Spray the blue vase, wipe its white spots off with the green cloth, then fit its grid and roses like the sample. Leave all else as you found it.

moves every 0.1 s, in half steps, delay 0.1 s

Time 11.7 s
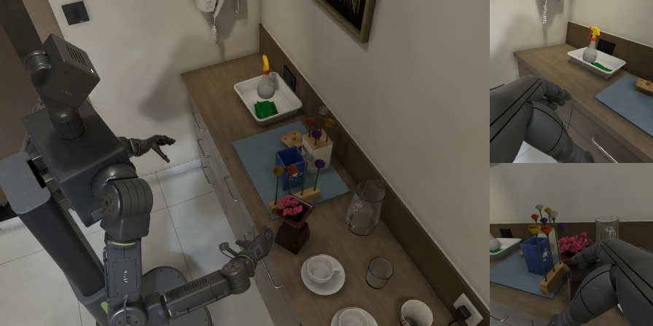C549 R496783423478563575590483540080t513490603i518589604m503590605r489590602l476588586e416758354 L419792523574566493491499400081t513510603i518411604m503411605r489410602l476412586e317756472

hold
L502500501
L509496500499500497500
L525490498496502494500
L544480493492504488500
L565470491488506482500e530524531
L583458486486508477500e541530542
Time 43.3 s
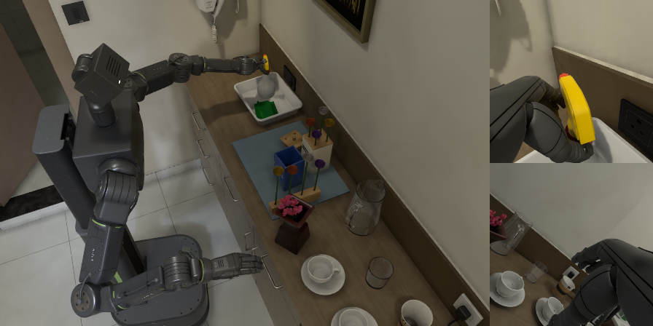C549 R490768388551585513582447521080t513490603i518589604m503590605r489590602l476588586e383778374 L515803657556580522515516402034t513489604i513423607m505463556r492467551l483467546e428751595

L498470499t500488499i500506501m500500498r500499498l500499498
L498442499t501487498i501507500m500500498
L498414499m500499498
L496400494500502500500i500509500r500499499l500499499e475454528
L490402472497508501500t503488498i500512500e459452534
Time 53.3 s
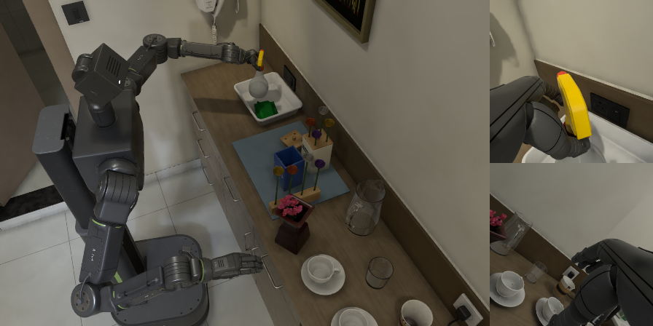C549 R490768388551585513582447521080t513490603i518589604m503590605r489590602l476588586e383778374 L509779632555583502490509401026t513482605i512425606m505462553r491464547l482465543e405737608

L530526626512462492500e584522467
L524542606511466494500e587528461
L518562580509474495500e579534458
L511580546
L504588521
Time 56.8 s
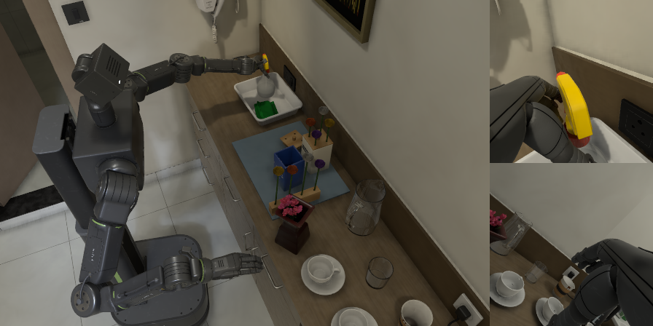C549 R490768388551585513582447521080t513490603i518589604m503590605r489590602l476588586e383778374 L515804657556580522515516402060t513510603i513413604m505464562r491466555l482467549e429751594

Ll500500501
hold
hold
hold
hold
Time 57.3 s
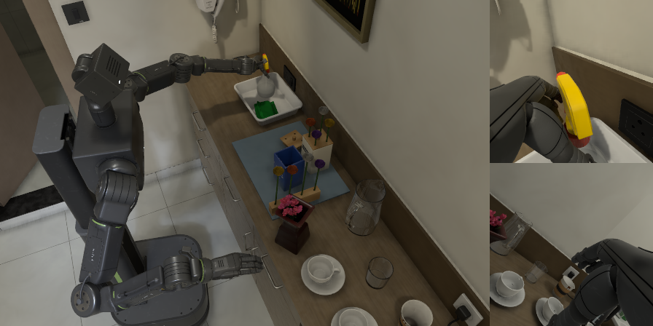C549 R490768388551585513582447521080t513490603i518589604m503590605r489590602l476588586e383778374 L515804657556580522515516402059t513510603i513413604m505464562r491466555l482467550e429751594

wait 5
L497496497
hold
hold
hold
hold
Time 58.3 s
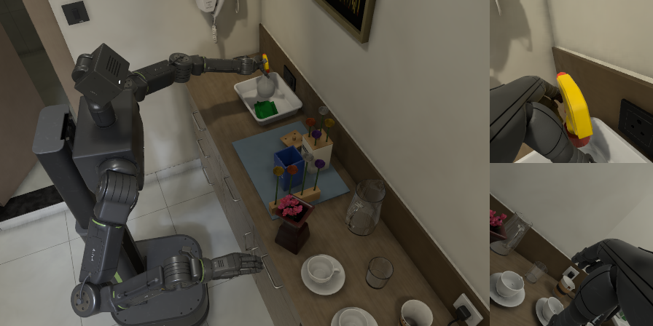C549 R490768388551585513582447521080t513490603i518589604m503590605r489590602l476588586e383778374 L515803657556580522515516402059t513510603i513413604m505464562r491466555l482467550e428750595

hold
hold
Li500498499
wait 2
Li500497499
hold
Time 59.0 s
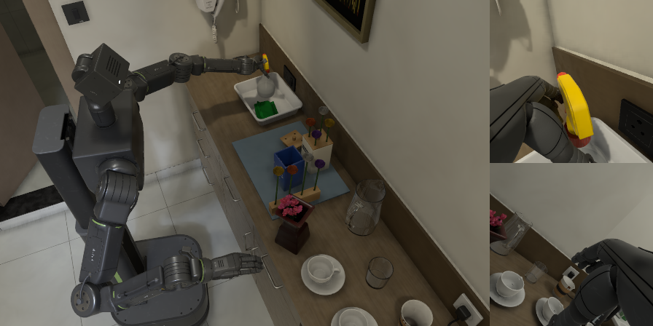C549 R490768388551585513582447521080t513490603i518589604m503590605r489590602l476588586e383778374 L515803657556580522515516402059t513510603i513414605m505464562r491466555l482467550e428750595

Li500496499
Li500499499
L493492497i500501500
L480472491
L463450484500502500500t500491502i500509502
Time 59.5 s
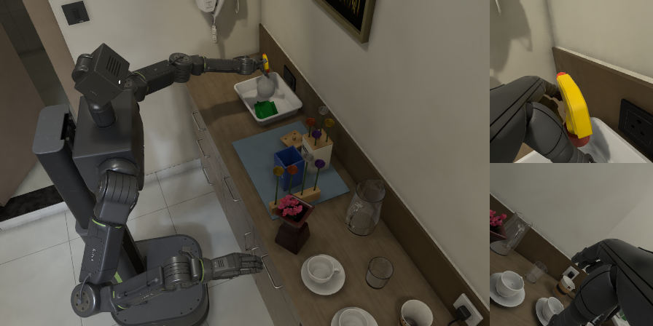C549 R490768388551585513582447521080t513490603i518589604m503590605r489590602l476588586e383778374 L515803657556580522515516402060t513510603i513411604m505464562r491466555l482467550e428750595

L448436475501506503500t500490502i500511502
L440440467502512505500
L440468457504522511500
L442496447506534516500i500502500
L447520442506540520500t500502500i500499500
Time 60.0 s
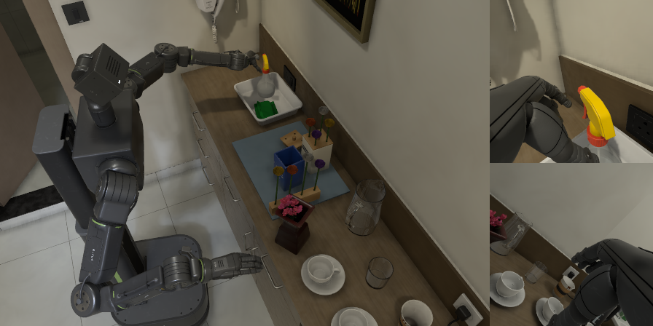C549 R490768388551585513582447521080t513490603i518589604m503590605r489590602l476588586e383778374 L506794652555581520510517402045t513501605i513422606m505464562r491466555l482467550e413744604

L450528439508544523500t500502500i499500500
L456532441507546525500t500496500i500505500m500500499
L463532445507546525500t500489501i500512501m500500497r500500498l501500498
L474532449507546525500t500486500i501514500
L483532453508546523500t500502499i500495499m500500501r500501501l500500501
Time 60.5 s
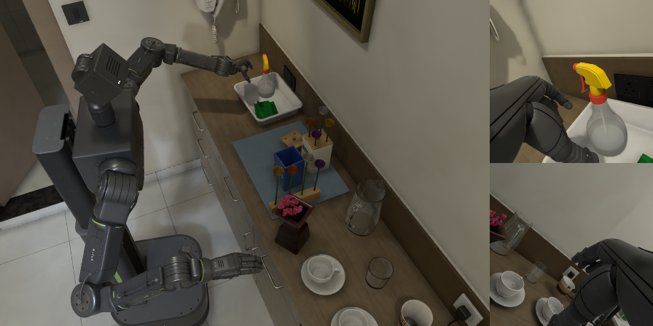C549 R490768388551585513582447521080t513490603i518589604m503590605r489590602l476588586e383778374 L497799640547588510479522405040t513498605i513427606m505464561r491466555l482467549e400741608

L493532456508546523500t500506499r500500501e495494502
L500532459508546523500e506496501
L510530463508546523500i500496500r500500501e512498498
L517532466508546523500e521502496
L527532468509544524500
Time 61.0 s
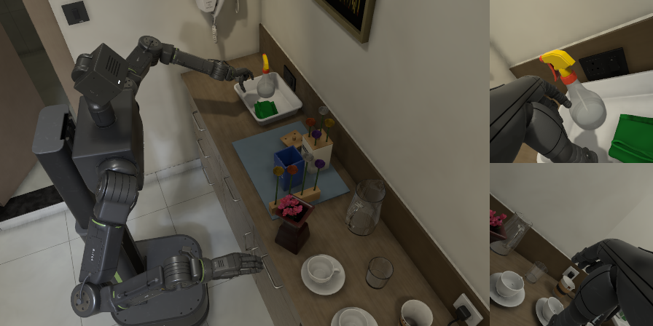C549 R490768388551585513582447521080t513490603i518589604m503590605r489590602l476588586e384778374 L495806631533594502446521418043t513499605i513422605m505464562r491466555l482467550e398740609

L536530472509544524500
L543532475509544524500
L551530478508546523500
L558532482508546523500
L561528485508544521500
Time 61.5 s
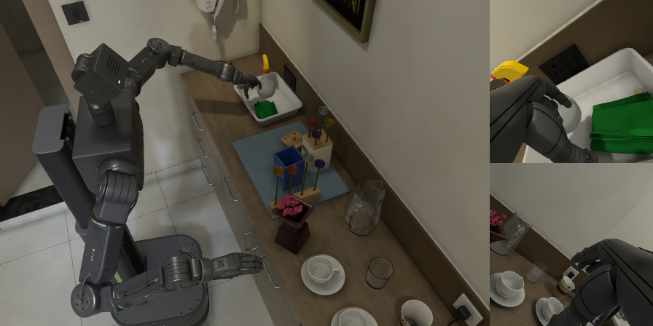C549 R490768388551585513582447521080t513490603i518589604m503590605r489590602l476588586e383778374 L502813626517598500421514440044t513499605i513422605m505464562r491466556l482467550e407742607

L559524489507538518500
L550518491507530514500
L533508495
hold
L503500499
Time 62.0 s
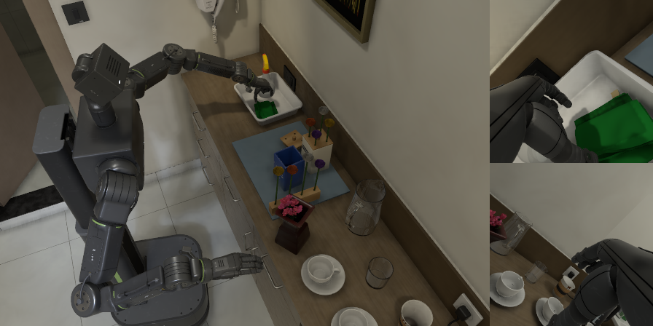C549 R490768388551585513582447521080t513490603i518589604m503590605r489590602l476588586e383778374 L513818624505600501408505462044t513499605i513422605m505464562r491466556l482467550e422744600

hold
hold
hold
Li500499500m500500502
Lt499503500i501496500m499498513r500502505l501501502
Lt500507500i503492500m498483533r499496526l502503514
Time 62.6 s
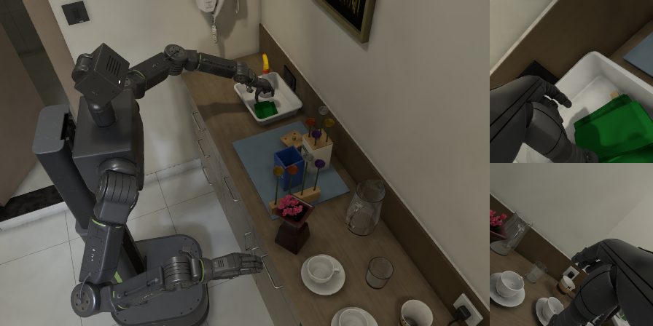C549 R490768388551585513582447520080t513490603i518589604m503590605r489590602l476588586e383778374 L513818624505600502407505463044t513499605i513422605m505464563r491466556l482467550e423745600

Lt500509499i504491499m498463540r498470544l499488535
Lt500508498i504495499m499455529r498448540l494460538
Li503497499m500465512r499451522l493444521
Lt500503499i501497499r498467504l493455502
Lm500489500r500488498l499478494
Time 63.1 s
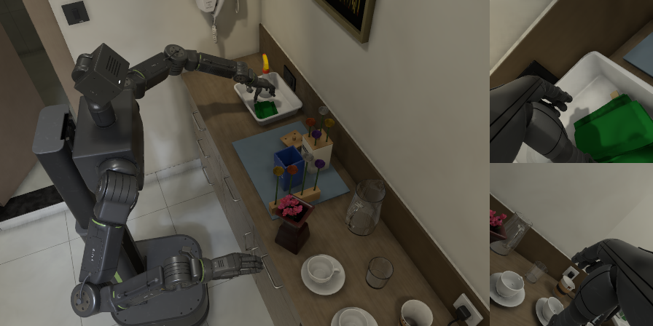C549 R490768388551585513582447521080t513490603i518589604m503590605r489590602l476588586e383778374 L513818624505600502407505463080t513509603i518415606m503419606r490420604l477426591e423745600

Lr500494499l500493497
Lr500497499l501497498
hold
hold
hold
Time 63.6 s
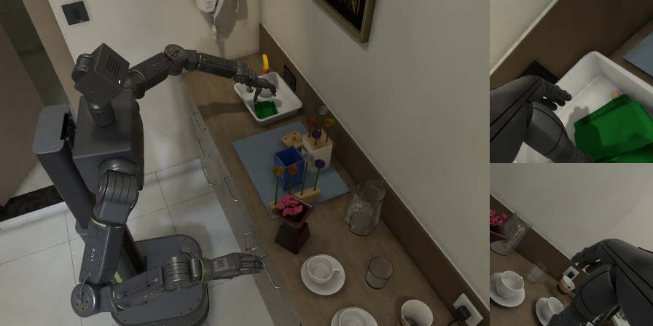C549 R490768388551585513582447521080t513490603i518589604m503590605r489590602l476588586e383778374 L513818624505600502407505463081t513511603i517412605m503411606r489410602l477414587e423745600

hold
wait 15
L503518493500510500500t500496501i500501500m500501499r500501500l500502501
L506538485500520500500t500490502i500507501m500506500r500507500l500504502
L509558480500524500500t500490501i500510500m500511499r500512500l500504502
L508566482500522500500m500505500l500505502
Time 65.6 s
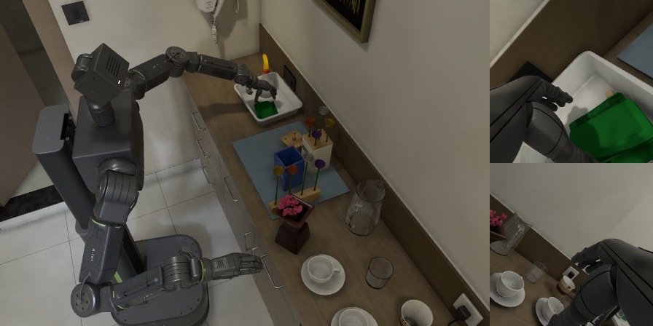C549 R490768388551585513582447521080t513490603i518589604m503590605r489590602l476588586e383778374 L514822622505600501405505469076t513505604i517419607m503414605r489414602l477418589e424746599

L504564486t500496500m500505500r500505500l500502501
L501556494m500503500
L499544497
L498534499m500502500
L498522499r500501500
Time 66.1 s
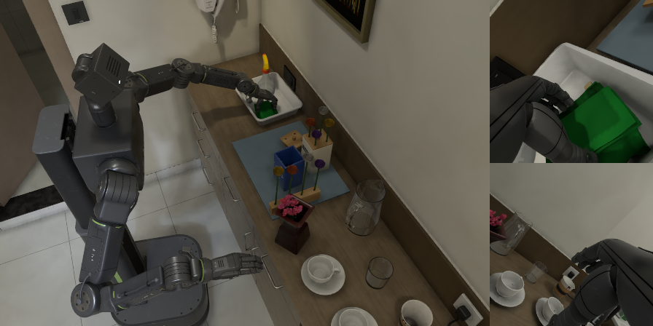C549 R490768388551585513582447521080t513490603i518589604m503590605r489590602l476588586e383778374 L515834620505600501403505476064t513499605i517423605m504422605r489421602l477421590e428756592

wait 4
Lt499499500
hold
L498502499
hold
Lt500495500i500506500m500505500r500505500l500504502
L497502501
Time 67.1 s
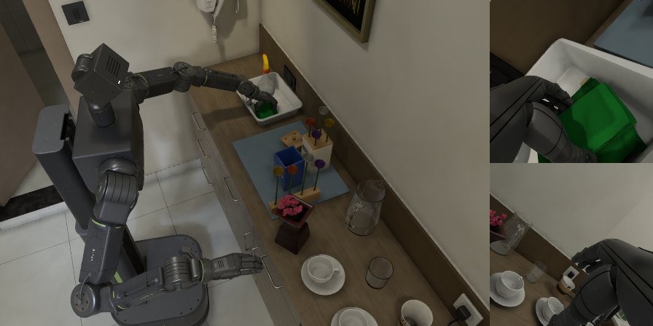C549 R490768388551585513582447520080t513490603i518589604m503590605r489590602l476588586e383778374 L515836620505600501403505476064t512499604i517423605m504422605r490422602l477421590e430758590

Lt500495500i500506500m500505500r500505500
L498502499t500495500i500506500m500505500r500505500l500506501
Lt500494500i500506500m500505500r500505500
L499502497i500506500m500505500r500505500
L500504500t500494500i500505500m500505500r500505500l500503499
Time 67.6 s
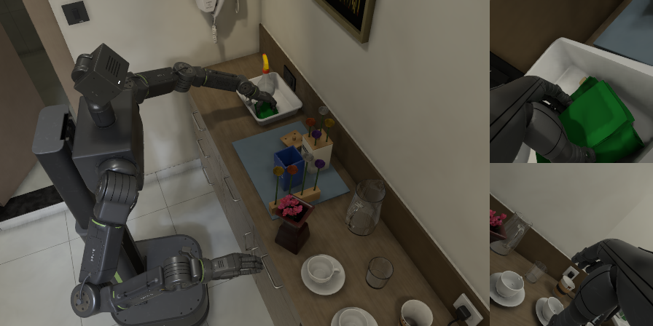C549 R490768388551585513582447520080t513490603i518589604m503590605r489590602l476588586e383778374 L515836620505600501403505476051t513495604i517432605m504430605r490430602l477429592e430758590

Lt500495500i500505500m500505500r500505500l500503499
Lt500494500i500504500m500505500r500505500l500503500
L498502499i500504500m500505500r500505500l500505500
Lt500495500i500504500m500505500r500505500l500506500
L498502499t500495500i500504500m500505500r500505500
